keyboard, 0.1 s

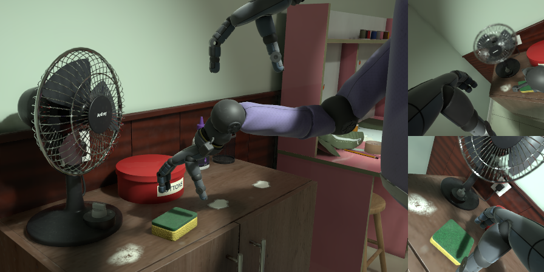R -39 335 828, 1 100 0, -87 1 49, 83, tips 17 -11 104, 26 92 107, 7 92 107. L 69 41 640, 0 100 0, 100 0 5, 83, tips 17 11 104, 26 -92 107, 7 -92 107. Camera 1225, 1 24 97, 100 -2 0

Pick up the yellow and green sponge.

R> a6 f2 s3
